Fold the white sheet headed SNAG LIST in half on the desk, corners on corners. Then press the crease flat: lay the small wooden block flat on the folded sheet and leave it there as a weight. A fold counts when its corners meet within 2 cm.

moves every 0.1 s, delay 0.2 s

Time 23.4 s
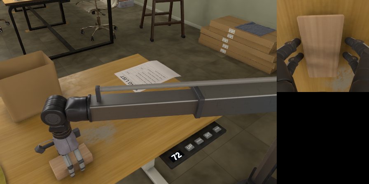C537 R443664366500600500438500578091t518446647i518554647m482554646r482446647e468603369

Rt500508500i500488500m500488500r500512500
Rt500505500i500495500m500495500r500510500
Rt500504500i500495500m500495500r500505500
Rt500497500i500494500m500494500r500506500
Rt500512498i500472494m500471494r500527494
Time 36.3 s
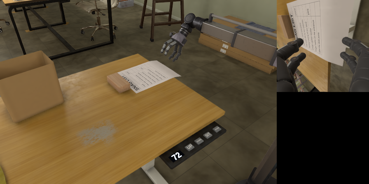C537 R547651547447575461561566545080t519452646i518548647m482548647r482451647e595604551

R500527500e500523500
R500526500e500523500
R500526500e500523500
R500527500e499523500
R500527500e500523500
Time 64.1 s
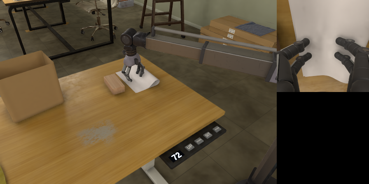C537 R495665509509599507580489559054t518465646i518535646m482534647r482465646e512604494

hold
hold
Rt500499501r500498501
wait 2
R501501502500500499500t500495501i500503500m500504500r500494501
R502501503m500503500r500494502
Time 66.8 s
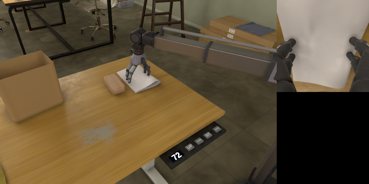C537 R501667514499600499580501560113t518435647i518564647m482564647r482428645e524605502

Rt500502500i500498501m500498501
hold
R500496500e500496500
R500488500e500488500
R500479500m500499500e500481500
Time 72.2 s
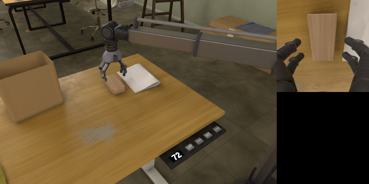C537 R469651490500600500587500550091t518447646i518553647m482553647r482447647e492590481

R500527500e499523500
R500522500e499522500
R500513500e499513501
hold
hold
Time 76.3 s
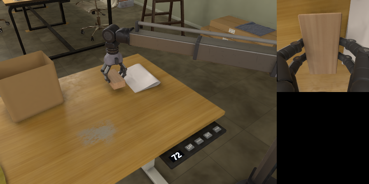C537 R470655491500600500587500550062t518459646i518537646m482537646r482459646e494593482

R540499529500496500500
R541500529500496500500
R541500529500496500500
R538500526500496499500
R532499523500497499500
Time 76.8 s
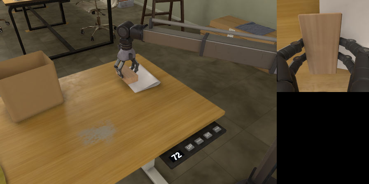C537 R488654504500600500583500555062t518459646i518537646m482537646r482459646e511593493

R523500517500498500500
R514500510
R506500504
R502500501
hold
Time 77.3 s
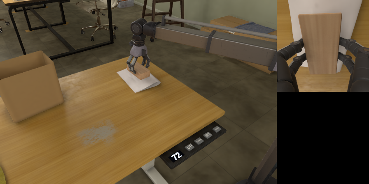C537 R502654514500600500581500559062t518459646i518537646m482537646r482459646e525593502

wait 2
R500501500
R500506500e499506500
R500514500e499514500
R500521500e499520500
R500522500e500523500
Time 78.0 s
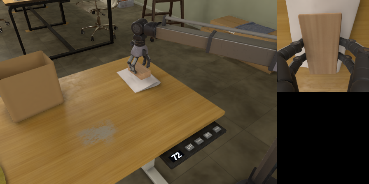C537 R503655515500600500581500559062t518459646i518537646m482537646r482459646e525594503

R500519500e500520500
R500511500e500511500
Rr500554478
R494506498
R491505496499499500500t500529493i500448480m500448480r500550480
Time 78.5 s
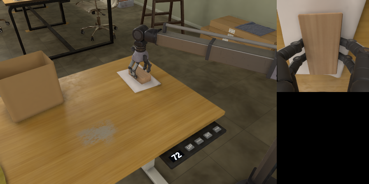C537 R504663515499600501581500559062t518460645i518538645m482538645r482461646e525603503

Ri500449481r500549481
hold
Rt500516498i500470494m500469494r500529494
Rt500501500i500496500m500496500r500503500
Rt500499500i500500501m500500501r500499501
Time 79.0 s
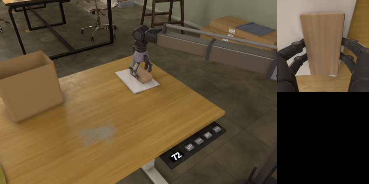C537 R505663515500600501581499559062t518462645i518540645m482540645r482463645e525603503

Rt500497500i500499501m500499501r500498501
Rt500498500i500500501m500500501r500498500
Rt500498500i500501500m500501500r500498500
Rt500492501i500506500m500506500r500492500
Rt500492501i500507500m500507500r500491500
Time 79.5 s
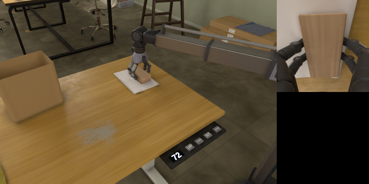C537 R503665515500600500580500560068t518459645i518543646m482543646r482460646e525603502

Rt500494501i500505500m500505500r500493500
R500500500m500501501r500497501
hold
hold
Ri500500501
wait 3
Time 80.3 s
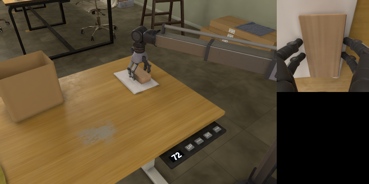C537 R503665515500600500580500560083t518451646i518550647m482549647r482451647e525603503

hold
R500496500e500496500
R500489500e500489500
R500480500e500482500
R500473500e500477500
R500470500e500477500
R500471500e500477500
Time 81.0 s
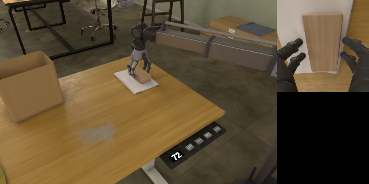C537 R503659515500600500580500560083t518451646i518549647m482549647r482451647e525599503

R500470500e500477500
R500471500e500477500
R500475500e500477500
R500482500e500482500
hold
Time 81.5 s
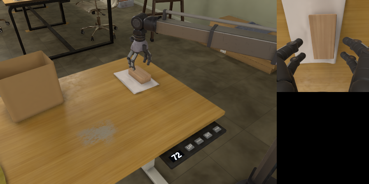C537 R503647515500600500580500560083t518451646i518549647m482549647r482451647e525586503

hold
hold
hold
hold
hold
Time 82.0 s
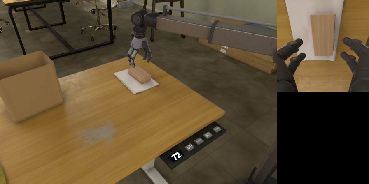C537 R503643515500600500580500560083t518451646i518549647m482549647r482451647e525582503

hold
hold
hold
hold
hold
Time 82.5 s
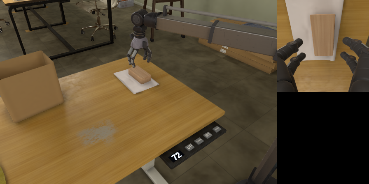C537 R503643515500600500580500560083t518451646i518549647m482549647r482451647e525582503

done
